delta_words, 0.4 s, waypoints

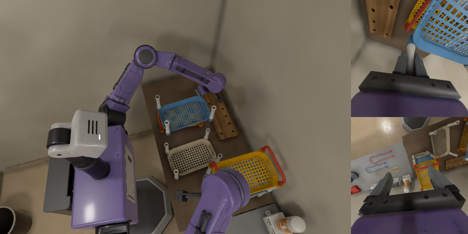R 88 653 73, 0 100 0, -15 0 99, 94. L 112 968 687, -27 87 42, -84 0 -54, 21. Base. Camera 2051, -2 88 47, 100 2 0

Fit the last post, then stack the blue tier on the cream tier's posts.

R right 0 L right 30 near 151 tipaway 0 close 21 B500500500
